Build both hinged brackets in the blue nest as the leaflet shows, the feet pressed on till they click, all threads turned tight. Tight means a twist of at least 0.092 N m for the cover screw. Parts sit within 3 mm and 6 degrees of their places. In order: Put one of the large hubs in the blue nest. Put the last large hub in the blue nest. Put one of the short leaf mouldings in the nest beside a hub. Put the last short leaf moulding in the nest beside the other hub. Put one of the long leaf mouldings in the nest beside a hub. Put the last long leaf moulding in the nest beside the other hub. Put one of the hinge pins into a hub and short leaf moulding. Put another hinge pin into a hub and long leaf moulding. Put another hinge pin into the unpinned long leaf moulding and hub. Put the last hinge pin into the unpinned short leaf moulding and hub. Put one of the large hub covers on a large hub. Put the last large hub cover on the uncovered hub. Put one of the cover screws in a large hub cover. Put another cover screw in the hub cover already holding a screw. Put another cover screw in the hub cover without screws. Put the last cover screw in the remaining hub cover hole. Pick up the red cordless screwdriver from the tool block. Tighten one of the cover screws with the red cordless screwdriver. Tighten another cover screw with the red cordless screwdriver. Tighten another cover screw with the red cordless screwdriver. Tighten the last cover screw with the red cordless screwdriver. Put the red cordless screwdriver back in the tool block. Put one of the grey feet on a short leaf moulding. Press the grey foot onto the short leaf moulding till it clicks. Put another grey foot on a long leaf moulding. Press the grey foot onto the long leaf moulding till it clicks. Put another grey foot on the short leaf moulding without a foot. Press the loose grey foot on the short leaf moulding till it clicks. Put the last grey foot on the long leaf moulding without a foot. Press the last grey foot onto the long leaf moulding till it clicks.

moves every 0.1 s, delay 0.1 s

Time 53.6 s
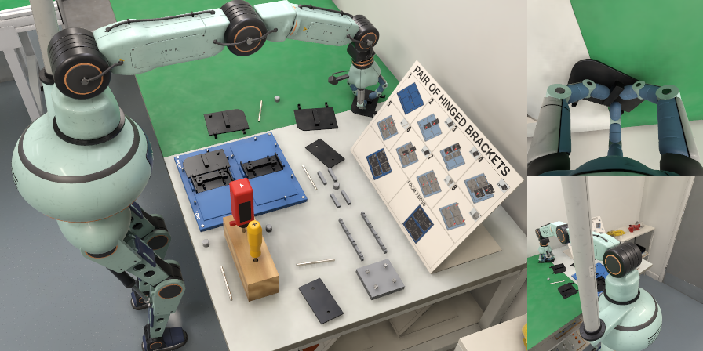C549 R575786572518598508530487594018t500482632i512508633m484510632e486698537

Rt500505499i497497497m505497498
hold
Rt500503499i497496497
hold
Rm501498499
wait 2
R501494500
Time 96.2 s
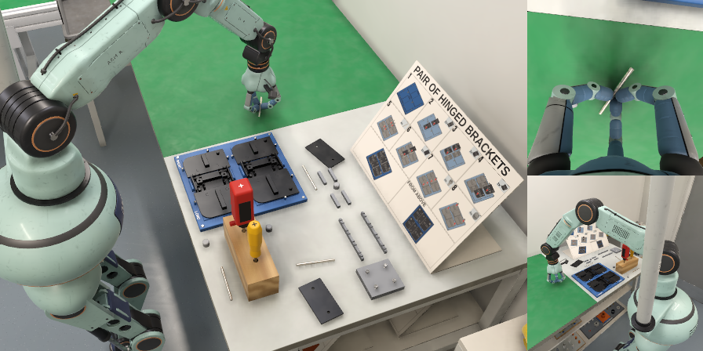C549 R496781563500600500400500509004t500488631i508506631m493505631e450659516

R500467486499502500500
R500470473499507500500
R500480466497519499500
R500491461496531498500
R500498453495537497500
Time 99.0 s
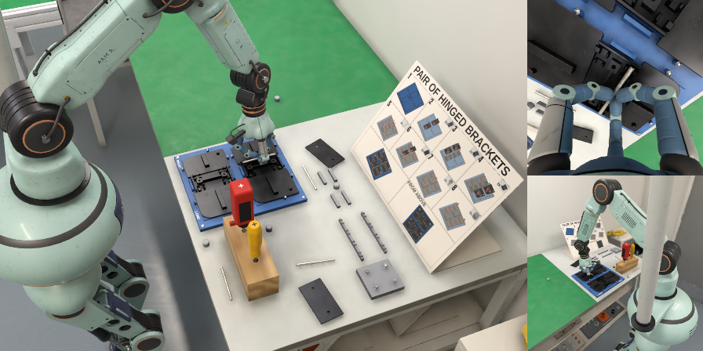C549 R497782509507599485467517593004t500488631i508505631m493505631e455644496

hold
hold
hold
Rt500501500i500499500m500499500
Rt500499501i503501501m496501501
Rt500497501i505502501m494502501
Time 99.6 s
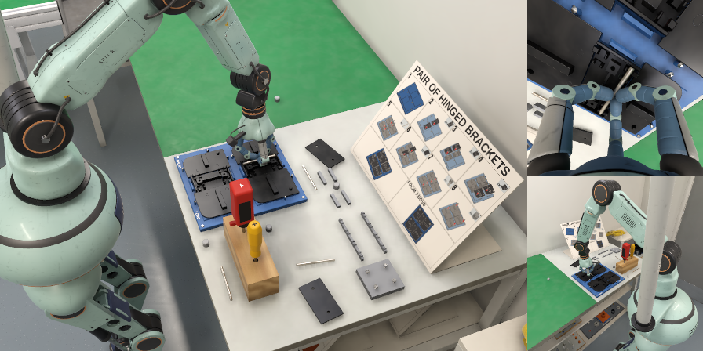C549 R497782509507599485467517593004t500488631i508506631m493505631e455644496

Rt500497501i505502501m494502501
Rt500497501
hold
Rt500498501i502501501
Rt500498501
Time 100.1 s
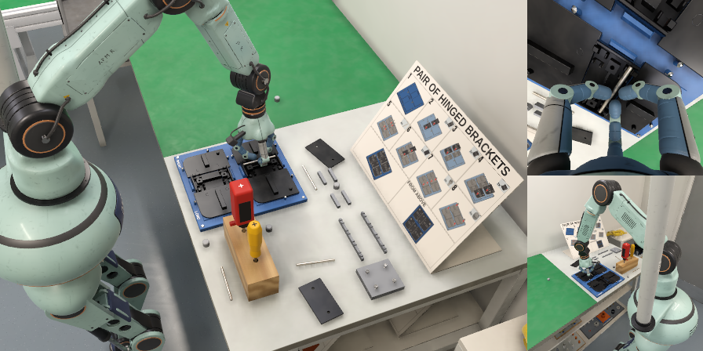C549 R497782509507599485467517593013t500485632i512507632m487507632e455644496

hold
R500500499i501500501
R500498499i501500502
R500497500
R500496500i499500500
Rt500501500i499500499
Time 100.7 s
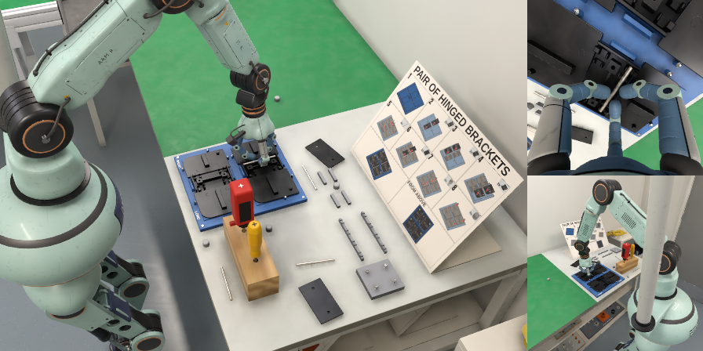C549 R497781509507599485467517593016t500484633i514508634m487508632e454643495

R500499500
hold
hold
R500492500
R500483500
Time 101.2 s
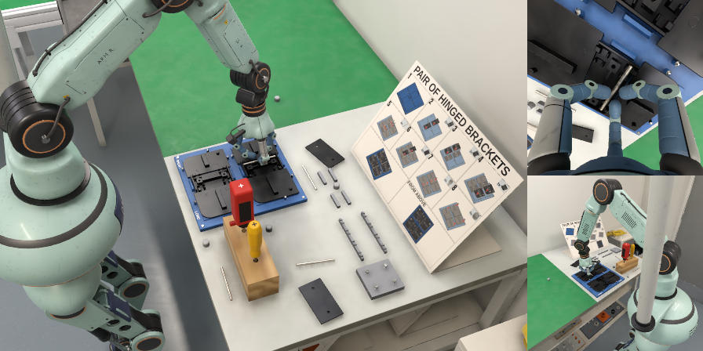C549 R497780509507599485467517593015t500485633i513508633m487508632e454643495

R501475499
R504471499500501500500
R513475496501510500500
R522483493501521500500
R524492492502530499500
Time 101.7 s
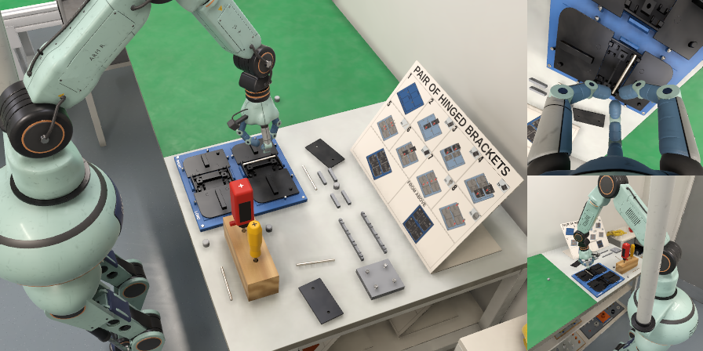C549 R502767507506599485482516597015t500485633i513508633m487508632e451636490

R523497492502536499500
R523498492502539499500
R526499492501539499500
R527500492501539499500
R527502491500539499500
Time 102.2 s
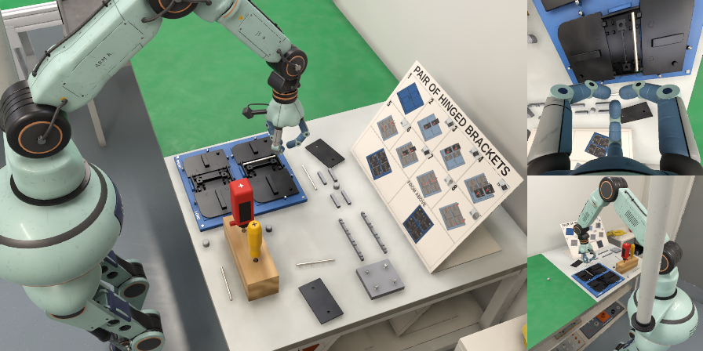C549 R513766503498599487544513589015t500485633i513508633m487508632e456641487

R524503491499538499500
R523504492499538499500
R522506493499534499500
R521511493498527500500
R517522494499516500500
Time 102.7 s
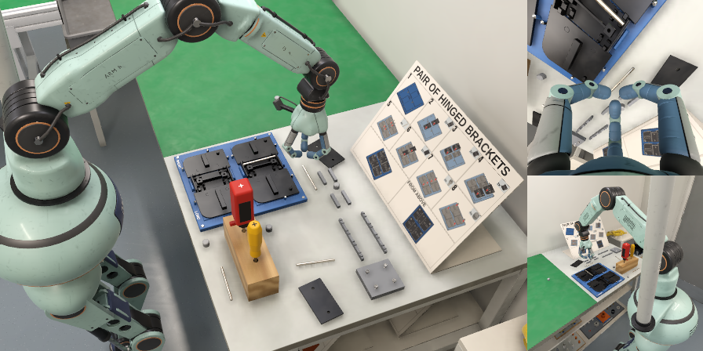C549 R527769498490599489592514538015t500485633i513508633m487508632e467655484

R511531496
R505528499
R502518500
R500509500
hold
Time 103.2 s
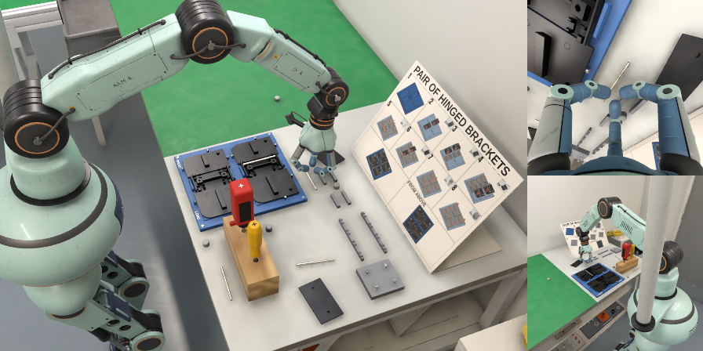C549 R530780497489599489593514533015t500485633i513508633m487508632e471664484

hold
hold
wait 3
R500505499t500498500i502501500m499501500
R500510498
R501512498
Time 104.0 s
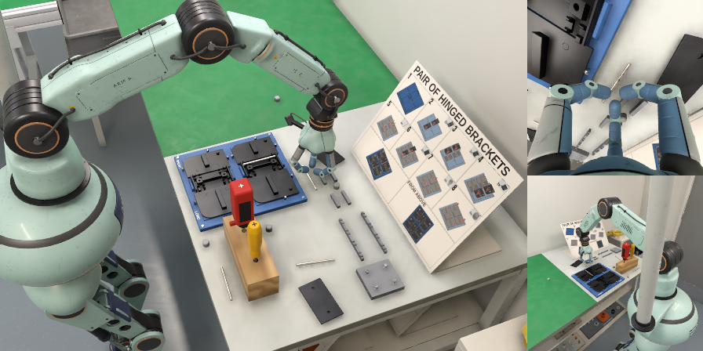C549 R530781497490599489593513533015t500484633i513508633m486508632e471665484

R501510498
R500509499
R500507500
R500504500
R500503500
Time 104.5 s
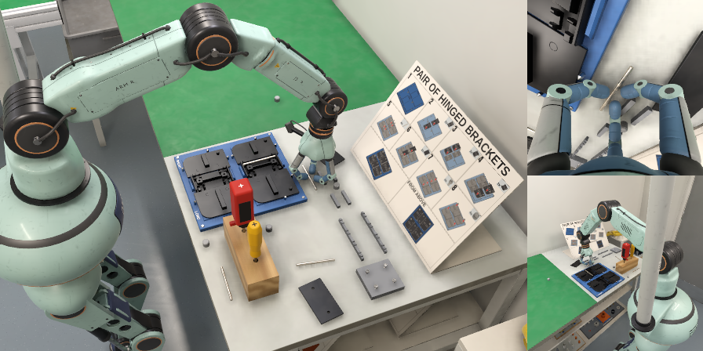C549 R530786496490599489593513533018t500483633i515509633m486508632e472668484

hold
hold
Rt500506500i496497500m503499502
Rm503499501
Ri495497500m504499501
Rt500501499i499500499m502500499
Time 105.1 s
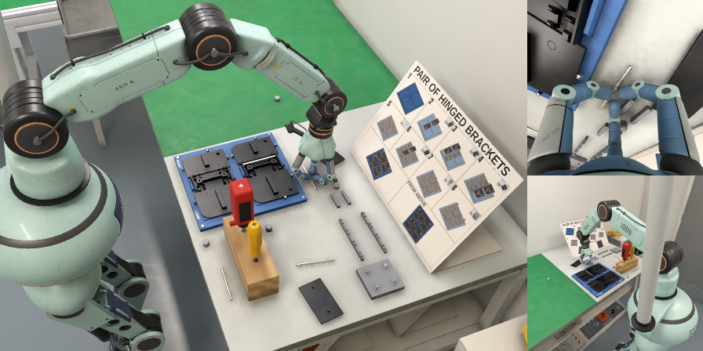C549 R530786496490599489593513533011t500488633i512506633m487507633e472668484

Rt500503498i496498497m505498497
Rt500506496i493496495m508497495
Rt500508495i490494493m510496494
hold
Ri494493495m504498498
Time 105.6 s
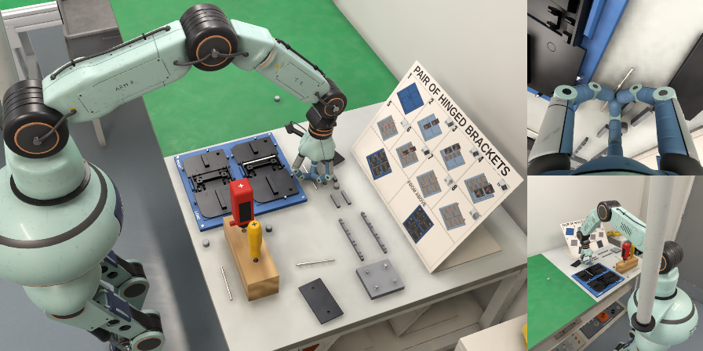C549 R530787496490599489593513533002t500490632i507507631m494503628e472668484

Rt500506497i496494497m503499499
Rt500505497i497495497m502500499
R500500500t500504498i498495498m501500500
R500494500t500501498i500497499m499502501
R500487500t500497499i505500501m495504502
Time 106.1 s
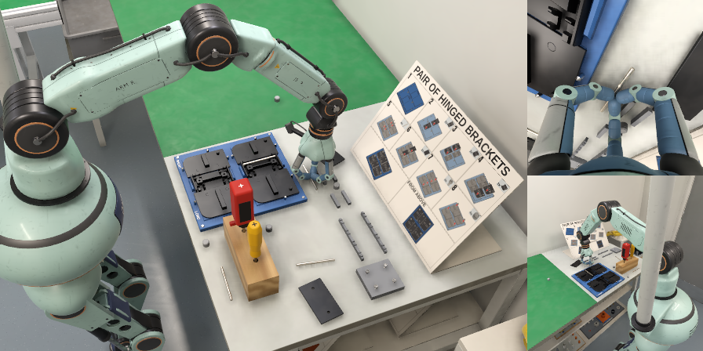C549 R530786496489599489593513533002t500490632i506507631m493503629e472668484

R500484500t500494500i508502502m492505503
R499487500t500494501i508502502m493505503
R500493500
hold
R500500500
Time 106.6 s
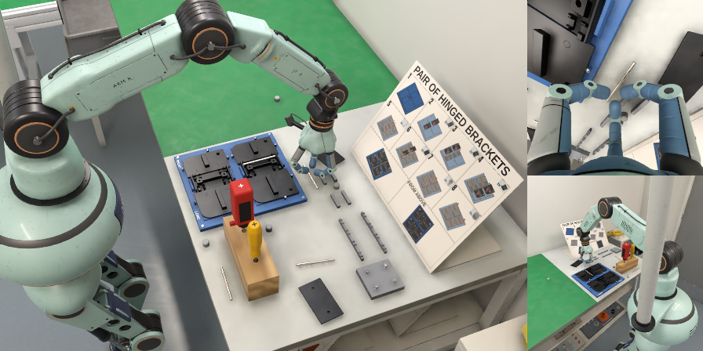C549 R530780497490599489593513533018t500484632i515508633m486509633e471664483

hold
R500499500
R500493500
R500489500
R500498500
R500509500
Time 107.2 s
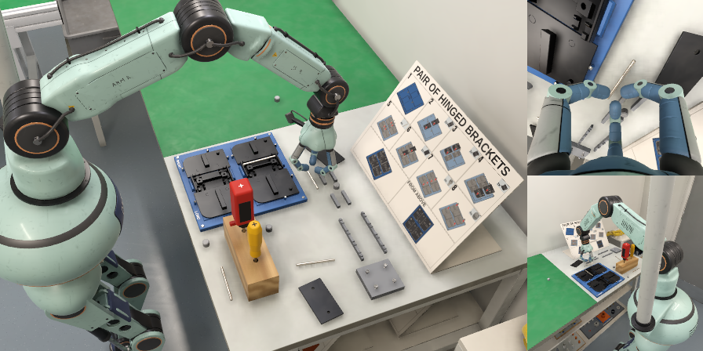C549 R530778497490599489593513533018t500483632i515508633m485509633e470663483

R500509500
hold
hold
hold
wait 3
R501505501
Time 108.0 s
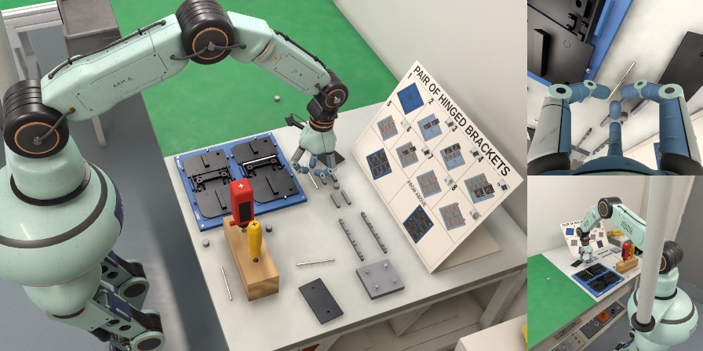C549 R530780497490599489593513533018t500483632i515508633m485509633e471664483

R502510502
R502512502
R502511502
R501510501
R501507500
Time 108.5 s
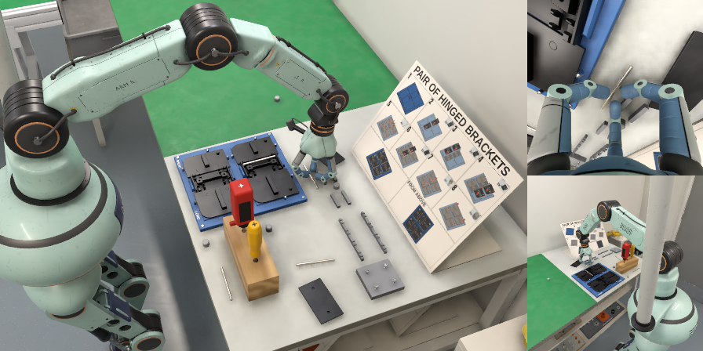C549 R531786497489599489593514533018t500483632i515508633m486509633e472668484

R500505500
hold
hold
hold
Rt500505500i495498500m503500502
hold
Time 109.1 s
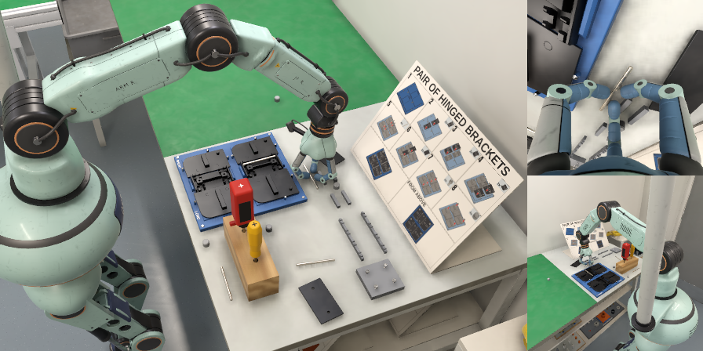C549 R531786497490599489593513533017t500484632i515508633m486506631e472669484

Rt500505500i495498500
Rt500500499i499499500m501502501
Rt500502498i496498497m504500498
Rt500503498i495497496m506499497
Rt500504498
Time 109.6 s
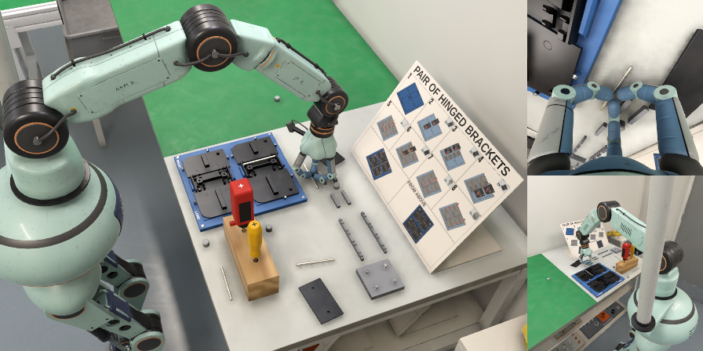C549 R531786497490599489593513533007t500489631i509506631m488505631e472669484

Rt500502500i498498499m504500499
Rt500501500i499499500m503500500
Rt500502500i498498499m504499499
Rt500502499i497498498
Rt500498502i503501503m499502503
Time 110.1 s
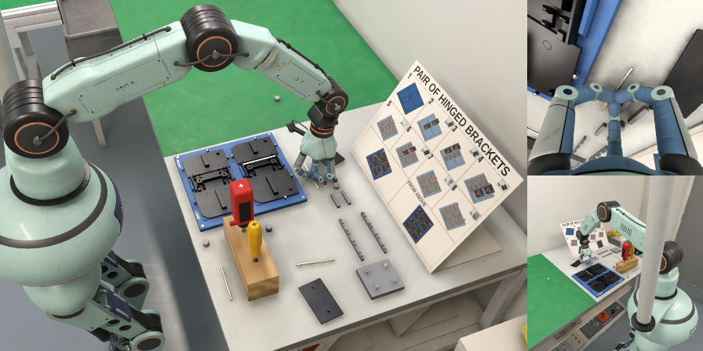C549 R531786497490599489593513533000t500492630i506504630m492503630e473669484

hold
R499501500m499503503
R499498500t500498502m499503503
R500493500i503502502
R500488500
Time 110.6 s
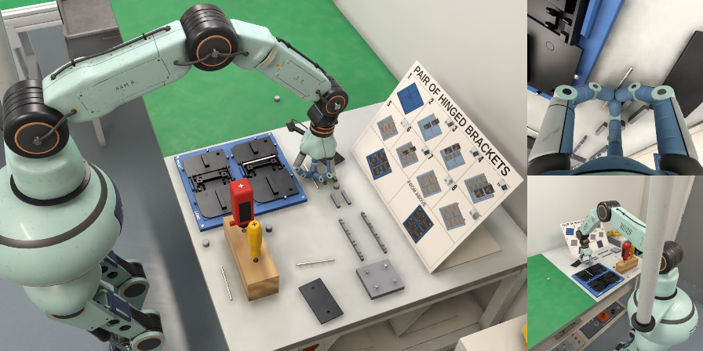C549 R531785497490599489593513533005t500489633i509505633m491506634e472668484

R500483500i501500500m500499499
R499475500
R496469500500502500500i499500500
R488470500500508499500
R481476500501516499500
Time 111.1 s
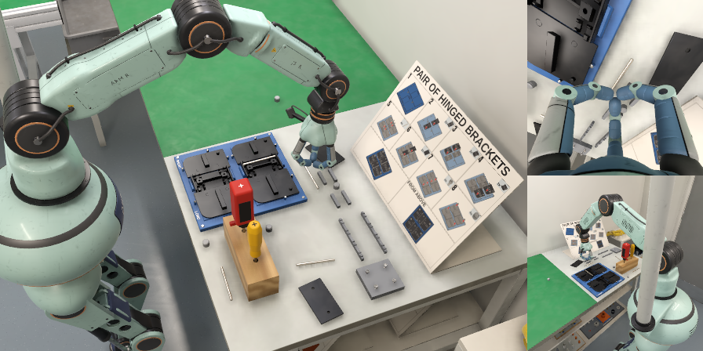C549 R529772497490599490595512528006t500489633i509506633m491505633e468657483

R480485501502526498500
R481493501503534497500
R480497500503537498500
R478498500503538499500
R477499500503538500500
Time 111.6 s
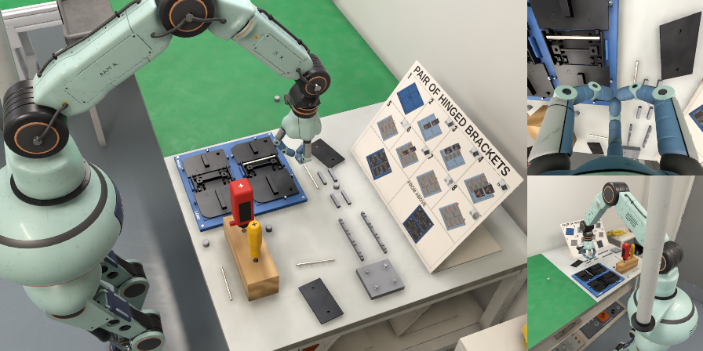C549 R519767498491600499597508477005t500489633i509506633m491505633e463647481

R476500500503537501500
R478501501504536502500
R480501501504537502500
R482502500504538503500
R482505500503533504500
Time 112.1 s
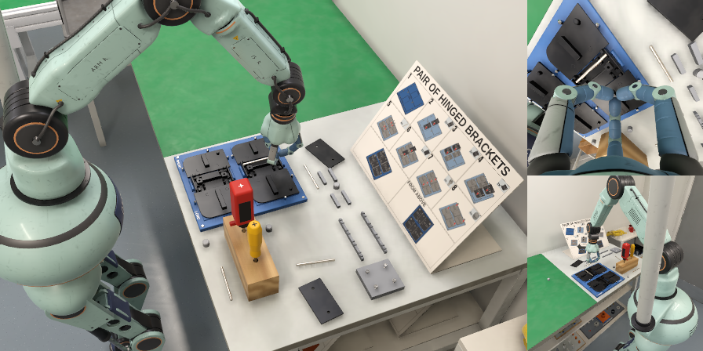C549 R506767499494599513552514416005t500489633i509506633m491505633e457637477

R482513500502521503500
R484519501501509501500
R490518501
R497514500
R500508499500500500500
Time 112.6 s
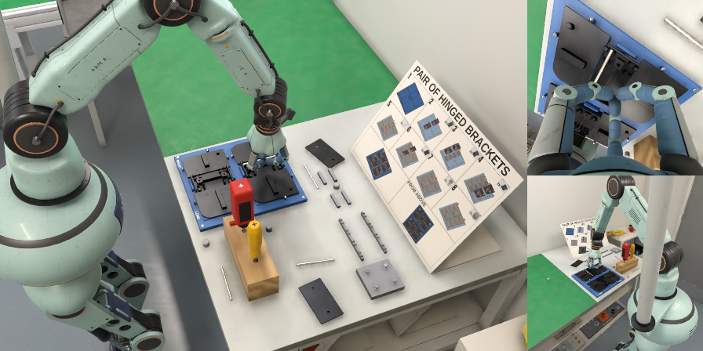C549 R500775499494599516534517408005t500489633i509506633m491505633e459639477

hold
hold
hold
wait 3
R500493501t500492500i507504500m493504500
R501486501t500487500i512506500m489507500
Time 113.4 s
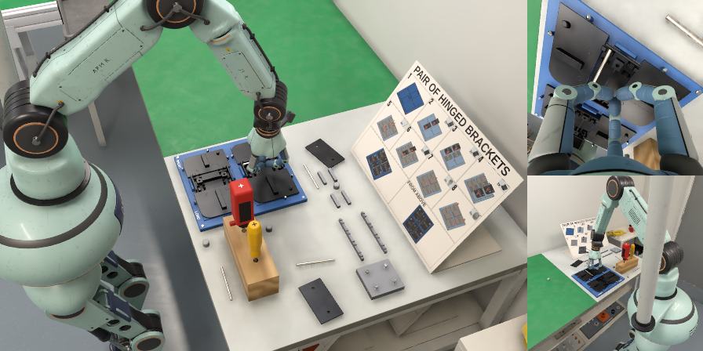C549 R500776499494599516534517408006t500489633i509506633m491505633e459640477

R504479501
R511478503
R528483508496500499500
R543492513491500497500
R550500515489500496500
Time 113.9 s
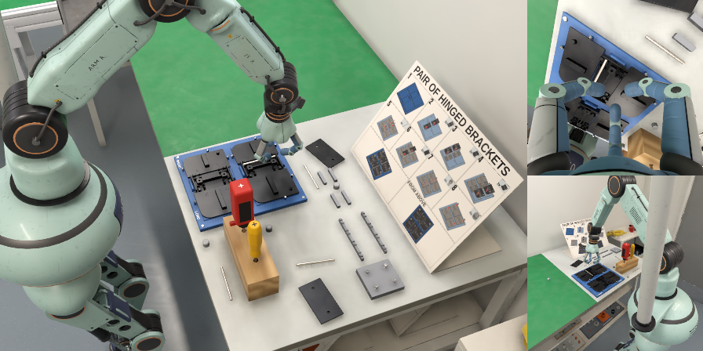C549 R508766501495599512534513407031t500476633i521512633m480512633e456636478

R548506515490499496500
R534516510493499497500
R521523506497500498500
R509522503
R503516501
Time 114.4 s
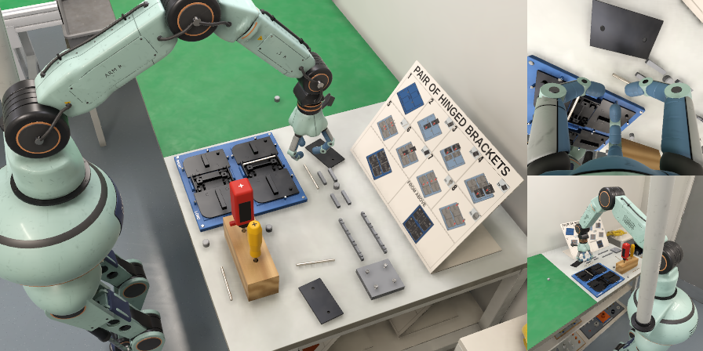C549 R527774506499600499535500406032t500476633i521512633m480512633e466654485

R500508500
hold
hold
hold
Rt500507505i495497502m505497502
Rt500507504
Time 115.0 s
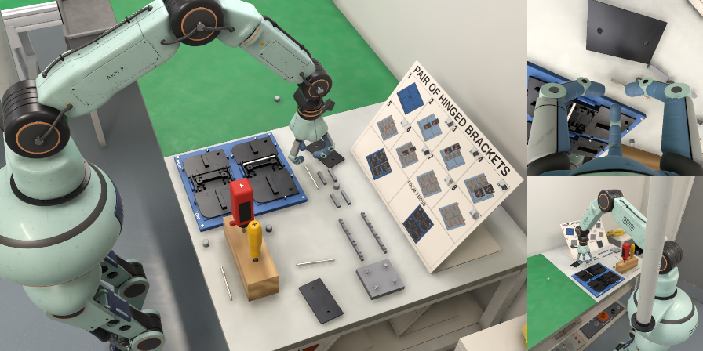C549 R527776506500600500535500406031t500476633i521512633m480512633e466655485

Rt500514496i494497502m505497502
Rt500517493i494497502m505497502
Rt500516492i494497501m505497501
Rt500514493i494497501m505497501
Rt500513492i497498502m503498502
